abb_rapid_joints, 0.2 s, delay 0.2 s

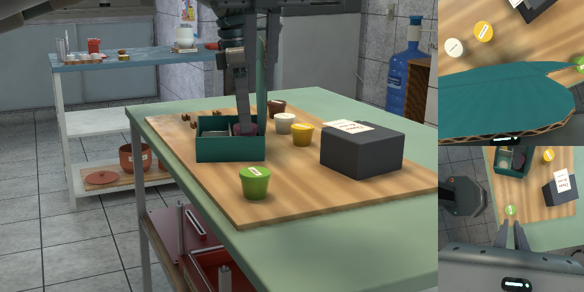R joints 111 44 -95 97 -69 87 -27, 616 -215 226, 3 19 -98, 99 -16 0, 16. L joints 106 18 -110 90 100 -73 58, 657 42 83, 10 -2 -99, -19 -98 0, 52. Torso joints 616. Base. Camera 403 -947 377, 18 93 -32, 98 -20 -2
T_ROB_R: MoveAbsJ [111.3,43.9,-95.1,97.5,-69.0,87.5,-26.7], vmax, fine, tool0;
T_ROB_R: g_MoveTo 15.7;
T_ROB_L: MoveAbsJ [106.1,17.8,-109.6,90.4,100.4,-72.8,58.5], vmax, fine, tool0;
T_ROB_L: g_MoveTo 51.9;
Set_torso [616.0];
Set_base [0.0,0.0,0.0];

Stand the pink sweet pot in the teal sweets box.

T_ROB_R: MoveAbsJ [111.3,43.9,-95.1,97.6,-69.0,87.4,-26.6], vmax, fine, tool0;
T_ROB_L: MoveAbsJ [105.4,17.9,-110.8,91.1,99.3,-70.7,59.2], vmax, fine, tool0;
T_ROB_L: g_MoveTo 50.2;
